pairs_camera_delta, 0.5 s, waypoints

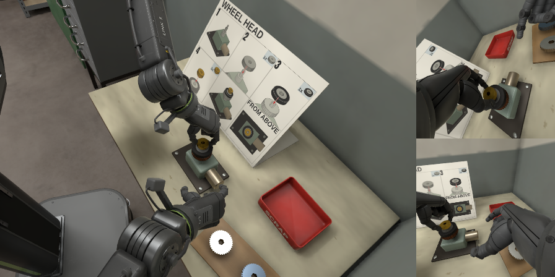R -9 106 552, -13 -18 97, 99 -3 13, 45, tips 12 0 104, 13 79 105, 5 37 62, -8 34 55, -18 33 50. L -12 9 648, -11 57 82, -99 -9 -7, 14, tips 12 -21 104, 13 -58 105, 6 -37 53, -8 -35 48, -18 -35 43. Base. Camera 1458, 9 -56 -82

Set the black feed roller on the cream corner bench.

R: position x=+0 y=+2 z=+0 grip=-1 thumb thumb_x=+0 thumb_y=+0 thumb_z=+0 index index_x=+0 index_y=+0 index_z=+0 middle middle_x=+0 middle_y=+0 middle_z=-1 ring ring_x=+0 ring_y=+0 ring_z=-1 little little_x=+1 little_y=+0 little_z=-1 | L: position x=+0 y=+1 z=-4 rotation rx=+5.5 ry=-28.8 rz=-43.8 grip=-14 thumb thumb_x=+5 thumb_y=-14 thumb_z=-4 index index_x=+2 index_y=+18 index_z=-6 middle middle_x=+0 middle_y=+0 middle_z=+0 ring ring_x=+0 ring_y=+0 ring_z=+0 little little_x=+0 little_y=+0 little_z=+0 | base forward=+0 left=+0 turn_left=+0.0
